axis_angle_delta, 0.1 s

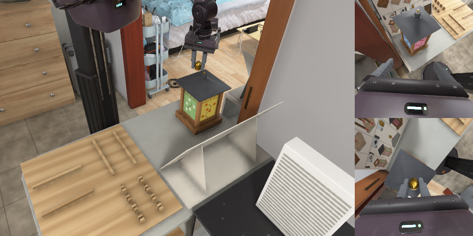R 488 -25 298, 0 0 -100, -98 -19 1, 26. L 411 202 266, 29 -58 -76, -90 -44 0, 110. Base. Camera 826 -837 814, -34 66 -67, 87 49 4

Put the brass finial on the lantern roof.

right position: 1.3 2.7 0.0; rotation: 0.03 -0.02 1.00 6.3; gripper: 0.0
left position: 0.0 0.0 0.0
base: 0.0 0.0 0.0
